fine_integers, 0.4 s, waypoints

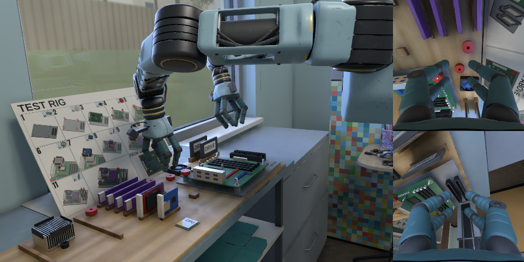R 491 -141 133, -35 14 -93, -38 -92 0, 23, tips 19 -20 131, 19 19 131, -19 19 131, -19 -19 131. L 559 146 68, -4 -12 -99, 99 -16 -2, 33, tips 18 25 131, 19 -24 131, -19 -25 131, -19 25 131. Base. Camera -5 783 342, 56 -80 -22, -82 -56 -5
49071,-14075,13336,-29546,5876,5752,2300,1863,-1984,13097,1857,1935,13094,-1857,1889,13067,-1857,-1891,13087,55926,14605,6784,23432,19881,-1605,3278,1833,2491,13090,1857,-2407,13087,-1857,-2494,13083,-1857,2510,13083,0,0,0

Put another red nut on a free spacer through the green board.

49053,-14105,13334,-29551,5879,5759,2315,1863,-1991,13094,1857,1917,13099,-1857,1918,13030,-1857,-1844,13041,57656,16142,5850,26132,16064,-1927,3291,1832,2497,13087,1857,-2419,13063,-1857,-2564,13066,-1857,2416,13083,-9,-7,1
